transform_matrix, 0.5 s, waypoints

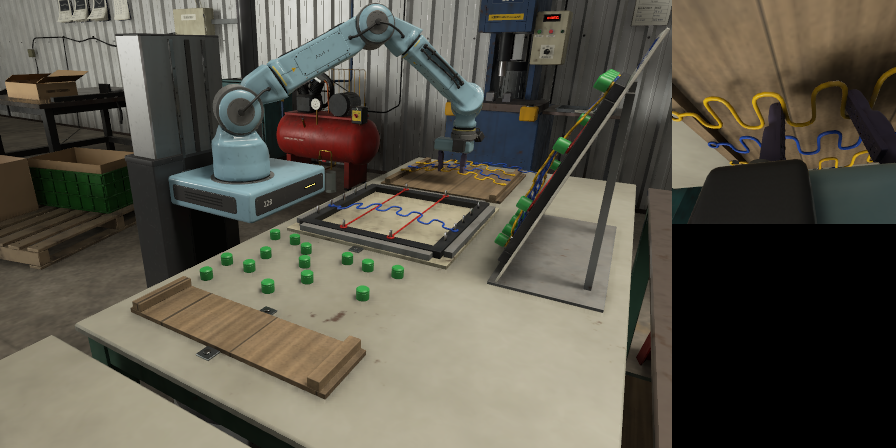R 512 425 44, 0 0 -100, -100 -1 0, 53. Base. Camera 908 -875 375, -50 79 -36, 84 53 0
matrix: 0.006 -1.000 -0.003 0.512 -1.000 -0.006 0.003 0.425 -0.003 0.003 -1.000 0.044; gripper: 0.053
base: 0.000 0.000 0.000

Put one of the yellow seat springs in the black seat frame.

matrix: 0.006 -1.000 -0.003 0.513 -1.000 -0.006 0.004 0.347 -0.004 0.003 -1.000 0.078; gripper: 0.043
